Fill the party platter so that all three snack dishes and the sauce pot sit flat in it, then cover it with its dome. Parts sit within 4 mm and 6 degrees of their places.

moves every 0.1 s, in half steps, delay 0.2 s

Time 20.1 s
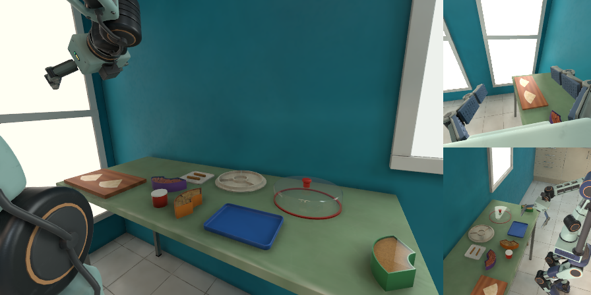C513 R410481395430524568562473573138e446449263

hold
B500502500
B501507500
B502515500
B503522500
B503527500
B504530500
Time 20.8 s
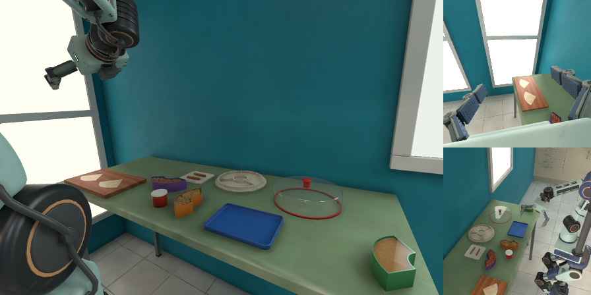C513 R407481398430524568562473573138e444449265

B504533500
B504534500
B504532500
B504529500
B503525500
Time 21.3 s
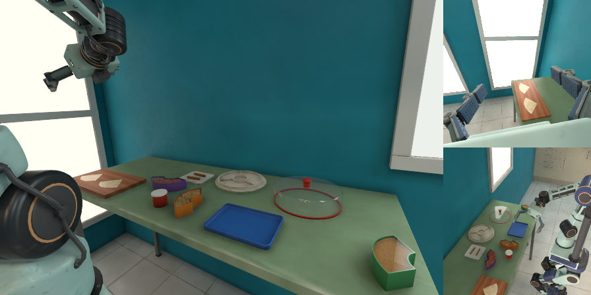C513 R395481411430524568562473573138e432449277

B502518500
B501511500
hold
hold
hold
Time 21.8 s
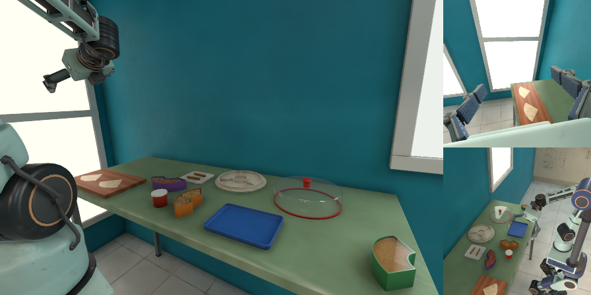C513 R388481419430524568562473573138e424449286

hold
hold
R513506494
R531514486500500500495
R557524476497502499500
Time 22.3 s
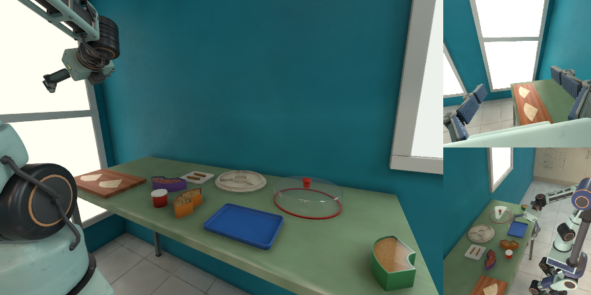C513 R388481419430524568562473574138e424449286

R580534466496506499491
R594540458491508499500
R596544457487510498496
R594544460485514499500
R594544460482518497496
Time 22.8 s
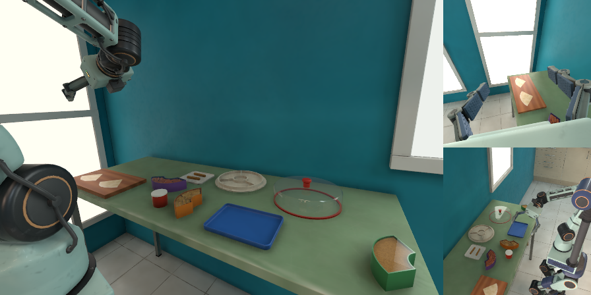C513 R408490410434527570565476572128e423450282

R596544459482520495500
R596544459482520495496
R598544458480522498500
R601544460480524498496
R599544460480522498500e495492518
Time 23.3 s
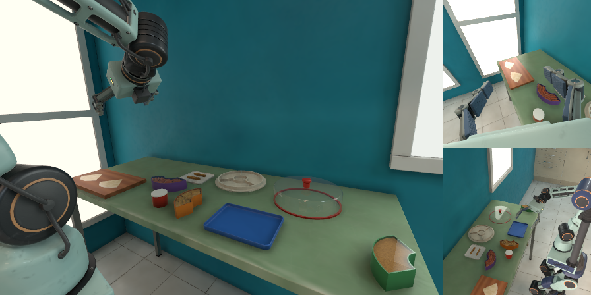C513 R433502398447539575577485562117e417451280

R600544458480522498496
R598544458482524497500
R598544458482526497496
R600546458483526499500
R601544460483526499496
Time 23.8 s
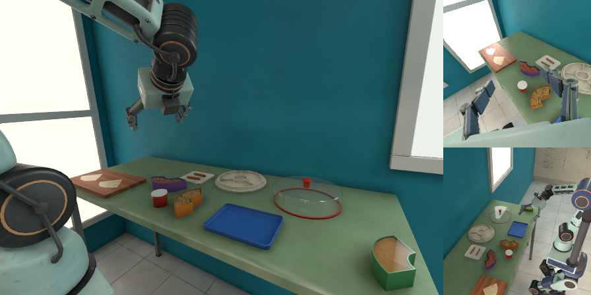C513 R459513387463552578588493546107e416449286

R601544460485526499500
R600544458485526499497
R600546458485526500500
R600544458487526500496
R602546457487528498500
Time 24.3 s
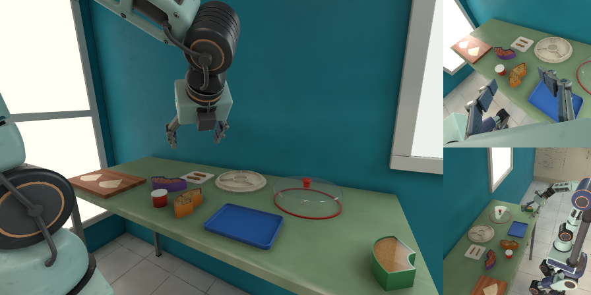C513 R486525375481562576597498525097e421445300

R601546455487528498496
R598544458487528500500
R600544458490528501500
R599544456492530501497e573522584
R599546456491530499500e576528574
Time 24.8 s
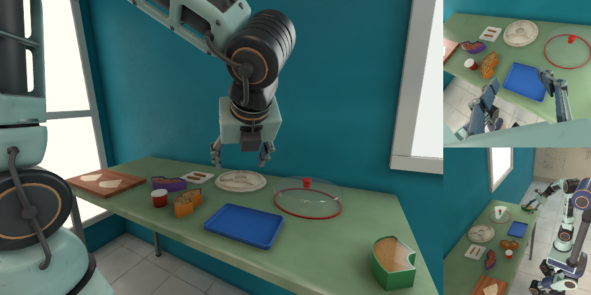C513 R512537363499570571600501501089e436444322

R598544458491528499500
R596544457492528501500
R597544457494530500500
R596542459494528500500
R600542458494528500500
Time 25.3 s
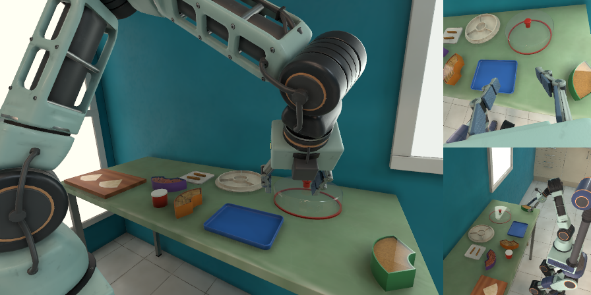C513 R538549351515575564597501475086e457452340

R598542458496526499500e570550516
R597544457497524499500e572556509
R594544460497520499500e571558499
R589542463499514498500e568558491
R581542470499508498500
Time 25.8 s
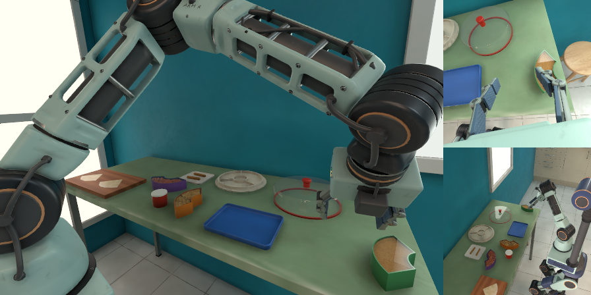C513 R564561339528578556589501454086e478466345

R557536482499506498500
R530524497
R511510503
hold
hold
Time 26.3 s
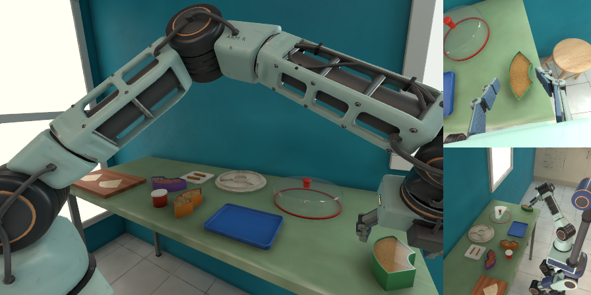C513 R579570333532578554586500449086e492478342

hold
hold
R503516501
R503532503499502503500
R506544506
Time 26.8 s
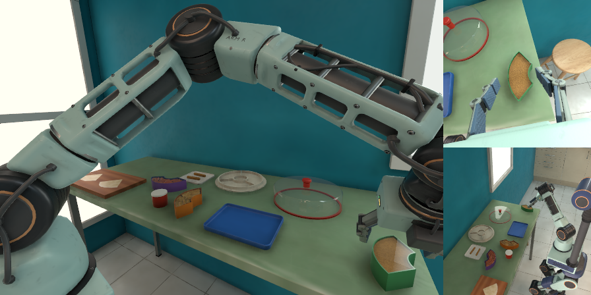C513 R580570333532578554586500449086e492478342

R508542512500502500493
R507534510
R504522507
R501510502
hold
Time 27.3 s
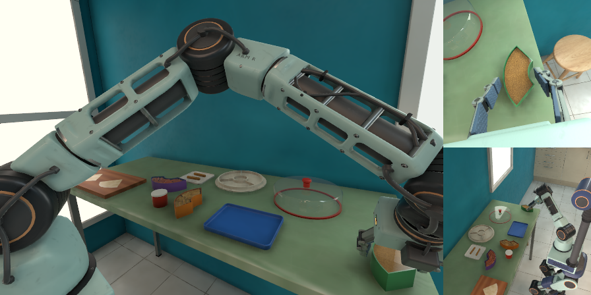C513 R581580335532578553585500448079e495483343

hold
R501500502500500500479
hold
hold
hold
hold
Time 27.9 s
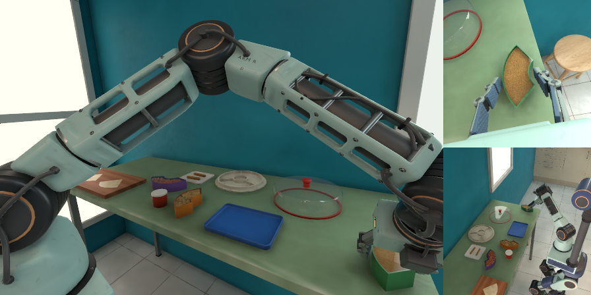C513 R581581336532578553585500448072e496484343

hold
R500500500500500500494
hold
hold
hold
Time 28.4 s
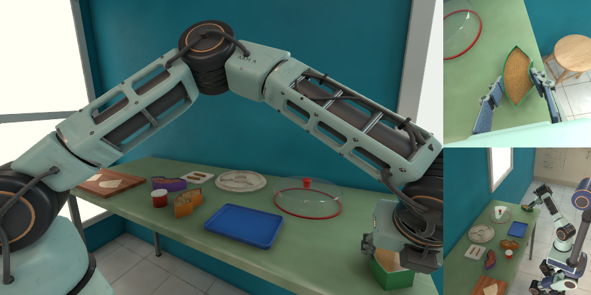C513 R581581336532578553585500448061e496484343

hold
R500484500
R499464503e489486506
R493434511e474470510
R485414526e457454516
R471422553
R456444579
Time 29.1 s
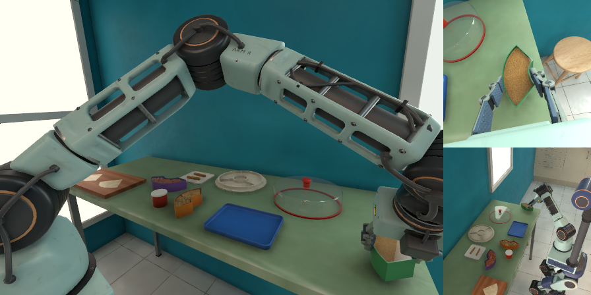C513 R581573337532578553585500448061e493480344

R448470594
R445486597501502502500e429462541
R443496598e430468539
R442498600e431470533
R445500597500500500500e434474525
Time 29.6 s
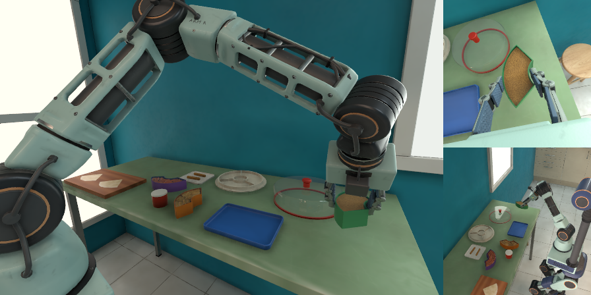C513 R570560357533578553585500447061e474467353

R443500598500502500500e436478522
R443500598
R443498598
R444500600501502502500
R444500600
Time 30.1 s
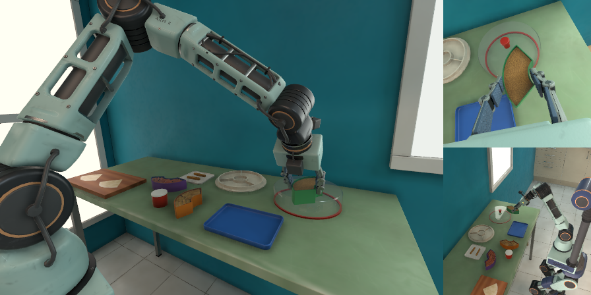C513 R554560384534578552584500445061e456460360

R443500598e449496518
R445500597e450500522
R443500598500502500500e452502521
R444500600e454504521
R443498598502502499500e457508524
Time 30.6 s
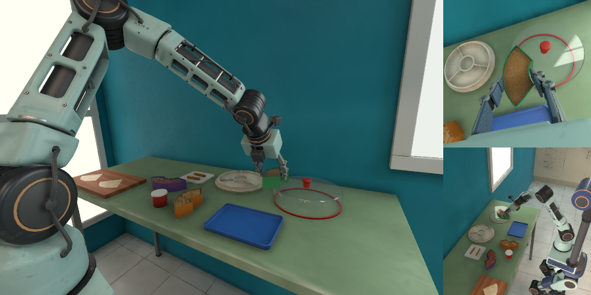C513 R539560411534578552583501444061e442458365

R444500600
R445500597500502500500
R443500598
R442500600
R444500600502502499500e449538545
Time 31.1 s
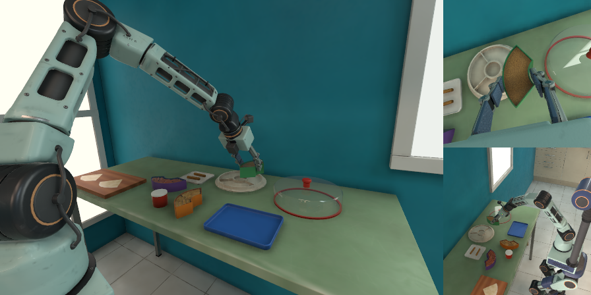C513 R524560438535578551582501442061e430461372

R445502597
R444508595
R451526585
R461544569
R479544538502502499500
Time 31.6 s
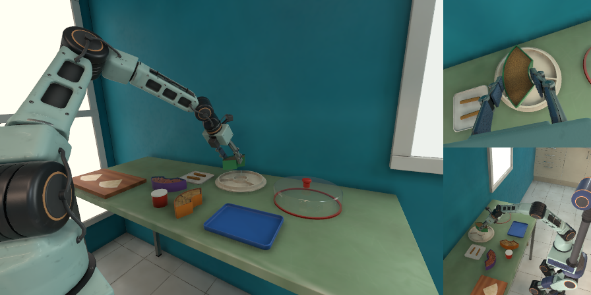C513 R509561465536578550581500441061e417471384

R493532513
R500520500501500502500
R501514497
R499506498
R499502498
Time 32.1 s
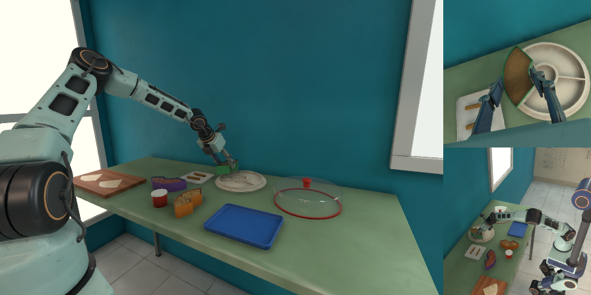C513 R503571475537578551580500441061e415479390

hold
hold
R510508505
R518518509502500499500
R514528506
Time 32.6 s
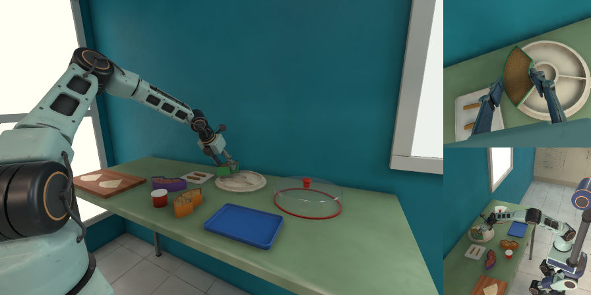C513 R503572475536578550581501441061e415479390

R505528503
R500524500
R500516500
hold
hold
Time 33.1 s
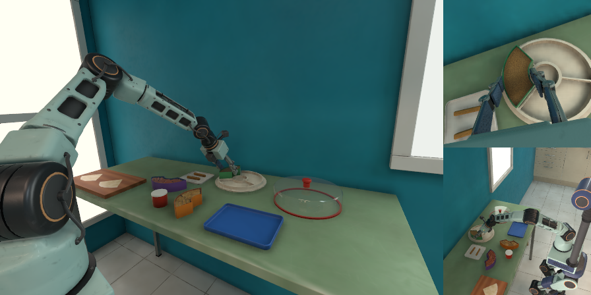C513 R506578476537578551581501441061e419482392

R500502500500500500514
hold
hold
hold
hold
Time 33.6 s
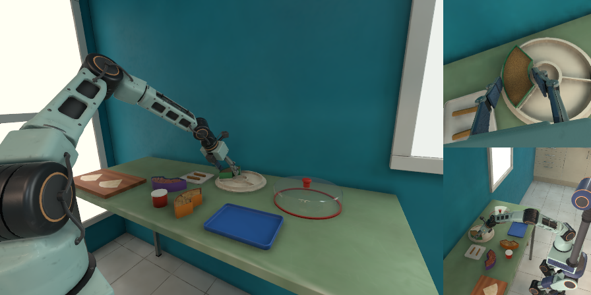C513 R506579476537578551581501441076e420482393

hold
R499488496
R492474488e482488489
R479456467498500501500e468468472
R462448447496502501504
R452454427497506503500
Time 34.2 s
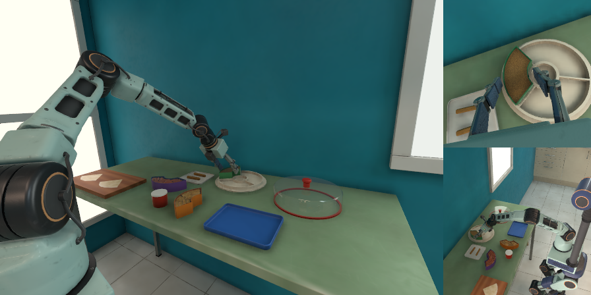C513 R505575474537578551581501441076e418481391

R441470414493508504506
R439486406491510505500
R439496406492510507503
R439500406490510507500e438476444
R439500406489512506500e432484446
